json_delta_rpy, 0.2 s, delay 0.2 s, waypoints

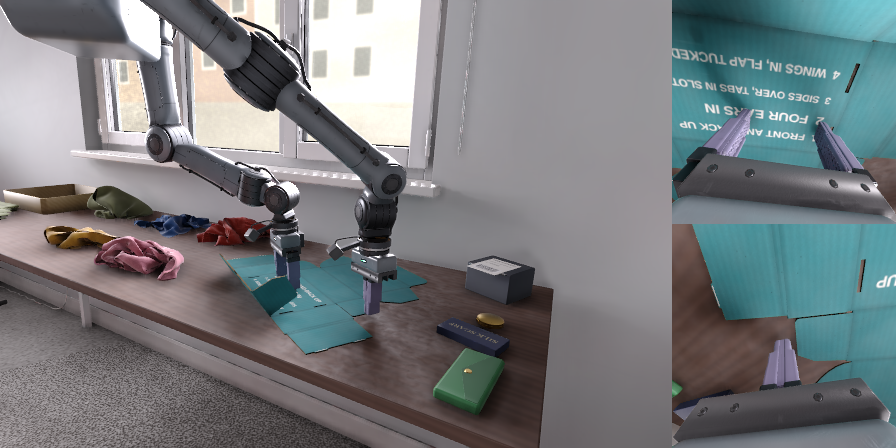R 537 -149 24, 2 -3 -100, -37 93 -3, 0. L 373 66 16, 8 2 -100, -26 97 0, 90. Base. Camera 306 -902 387, 19 96 -23, 98 -18 4

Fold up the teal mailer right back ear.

{"right": {"position": {"x": -4.1, "y": 6.8, "z": -11.6}, "rotation": {"roll": -0.4, "pitch": 0.6, "yaw": -0.1}}, "left": {"position": {"x": -1.6, "y": 1.0, "z": -7.9}, "rotation": {"roll": 0.3, "pitch": -0.3, "yaw": -0.6}}, "base": {"forward": -0.1, "left": -0.1, "turn_left": 0.0}}
